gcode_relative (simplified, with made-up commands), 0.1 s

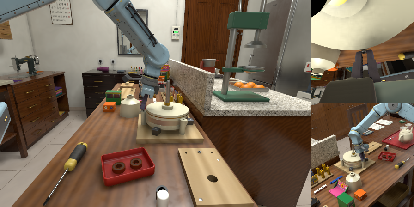R 630 -29 103, -21 12 -97, -50 -87 0, 9. Base. Camera 323 -576 312, 53 79 -31, 84 -55 2

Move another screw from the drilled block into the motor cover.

G91 G1 X0.2 Y0.1 Z-0.3 A0.0 B0.0 C0.0 S7.3
